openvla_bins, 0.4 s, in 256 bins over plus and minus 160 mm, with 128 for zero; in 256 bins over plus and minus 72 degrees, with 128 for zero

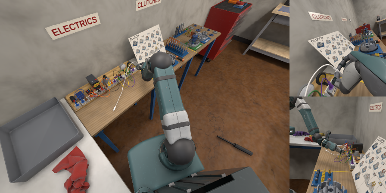R -64 -276 1010, -71 -20 68, 61 -66 44, 0, tips 17 37 105, 19 57 107, 6 45 62. Base. Camera 1629, 0 -59 -81

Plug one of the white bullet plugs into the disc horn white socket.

106 101 169 129 111 147 0 128 128 128 128 128 128 128 128 128 128 128 128
